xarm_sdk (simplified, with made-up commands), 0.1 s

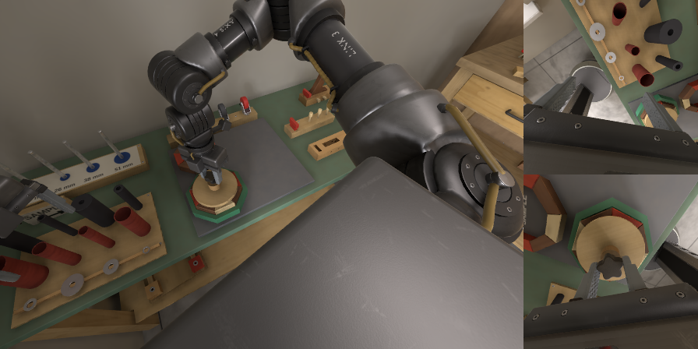R 455 -147 984, 0 0 -100, -90 -44 0, 38. L 440 180 1110, 0 0 -100, 61 -80 0, 110. Camera 106 -46 1465, 45 -37 -82, -64 -77 0
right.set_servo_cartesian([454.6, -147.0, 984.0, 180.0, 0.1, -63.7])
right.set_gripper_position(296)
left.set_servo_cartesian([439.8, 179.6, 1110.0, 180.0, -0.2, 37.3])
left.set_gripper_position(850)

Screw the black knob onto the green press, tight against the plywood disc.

right.set_servo_cartesian([455.5, -147.6, 982.9, 180.0, 0.1, -94.5])
right.set_gripper_position(2)
left.set_servo_cartesian([440.0, 179.7, 1109.9, 180.0, -0.2, 37.3])
